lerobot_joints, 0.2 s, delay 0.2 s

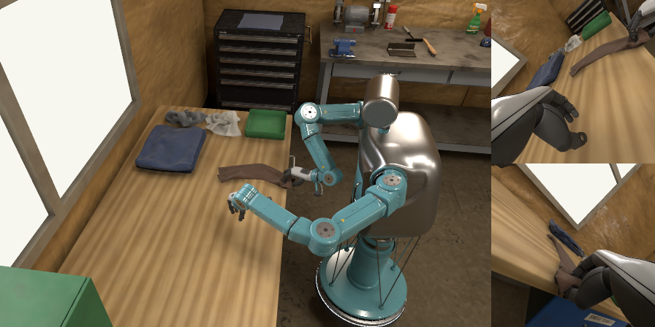R joints 109 -11 -128 120 52 -115 160, 437 -49 830, 44 -20 -87, 80 -36 49, 3, tips 16 43 120, 20 59 122, 4 62 122. L joints 93 48 -76 79 99 -62 -29, 619 240 903, 0 0 -100, -57 82 0, 31, tips 15 -24 124, 21 -70 125, 4 -70 125. Torso joints 209. Base. Camera 444 1211 1979, 11 -76 -64, -99 -15 1
{"right_j1.pos": 109.4, "right_j2.pos": -10.6, "right_j3.pos": -128.2, "right_j4.pos": 119.9, "right_j5.pos": 51.9, "right_j6.pos": -115.4, "right_j7.pos": 160.4, "right_grip.pos": 3, "right_thumb_x.pos": 16.2, "right_thumb_y.pos": 42.7, "right_thumb_z.pos": 119.5, "right_index_x.pos": 20.3, "right_index_y.pos": 59.1, "right_index_z.pos": 122.4, "right_middle_x.pos": 4.1, "right_middle_y.pos": 61.9, "right_middle_z.pos": 122.2, "left_j1.pos": 92.5, "left_j2.pos": 48.3, "left_j3.pos": -75.6, "left_j4.pos": 79.3, "left_j5.pos": 99.1, "left_j6.pos": -62.3, "left_j7.pos": -28.5, "left_grip.pos": 32, "left_thumb_x.pos": 14.7, "left_thumb_y.pos": -23.9, "left_thumb_z.pos": 124.2, "left_index_x.pos": 20.8, "left_index_y.pos": -69.9, "left_index_z.pos": 125.3, "left_middle_x.pos": 3.7, "left_middle_y.pos": -70.1, "left_middle_z.pos": 125.1, "t1.pos": 209.2, "forward.pos": 0.0, "left.pos": 0.0, "turn_left.pos": 0.0}

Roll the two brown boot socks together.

{"right_j1.pos": 109.8, "right_j2.pos": -10.8, "right_j3.pos": -128.0, "right_j4.pos": 120.2, "right_j5.pos": 52.5, "right_j6.pos": -115.4, "right_j7.pos": 160.6, "right_grip.pos": 0, "right_thumb_x.pos": 19.3, "right_thumb_y.pos": 64.9, "right_thumb_z.pos": 108.6, "right_index_x.pos": 20.3, "right_index_y.pos": 42.1, "right_index_z.pos": 116.4, "right_middle_x.pos": 4.9, "right_middle_y.pos": 52.6, "right_middle_z.pos": 119.7, "left_j1.pos": 92.4, "left_j2.pos": 48.3, "left_j3.pos": -75.6, "left_j4.pos": 79.2, "left_j5.pos": 99.1, "left_j6.pos": -62.2, "left_j7.pos": -28.6, "left_grip.pos": 33, "left_thumb_x.pos": 14.9, "left_thumb_y.pos": -23.7, "left_thumb_z.pos": 124.2, "left_index_x.pos": 20.8, "left_index_y.pos": -69.9, "left_index_z.pos": 125.2, "left_middle_x.pos": 3.8, "left_middle_y.pos": -69.4, "left_middle_z.pos": 125.1, "t1.pos": 209.9, "forward.pos": 0.1, "left.pos": 0.0, "turn_left.pos": 0.0}
